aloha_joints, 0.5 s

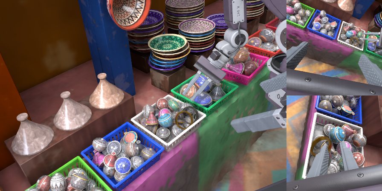R joints 76 48 143 114 47 -63, 294 -398 174, 69 1 -73, 55 -66 51, 26. L joints 2 -5 128 57 55 87, 368 17 453, 27 -68 -68, -86 -48 14, 110. Torso joints 503. Camera 668 335 790, -21 -78 -59, -94 32 -10
[0.032, -0.094, 2.228, 1.001, 0.957, 1.517, 1.00, 1.318, 0.829, 2.499, 1.987, 0.816, -1.095, 0.24, 0.503]

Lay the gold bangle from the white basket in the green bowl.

[0.032, -0.093, 2.228, 1.001, 0.957, 1.517, 1.00, 1.228, 1.016, 2.517, 2.260, 0.979, -1.518, 0.24, 0.503]
